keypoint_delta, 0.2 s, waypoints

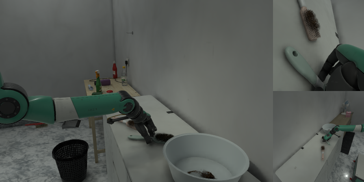R 62 471 824, 45 89 -12, 26 0 97, 6, tips 24 38 133, 27 73 135, 9 55 79. Camera 477, -1 28 96, 100 3 0

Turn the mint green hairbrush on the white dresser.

R496501508491498486496498472t501506498i501494498m500500500
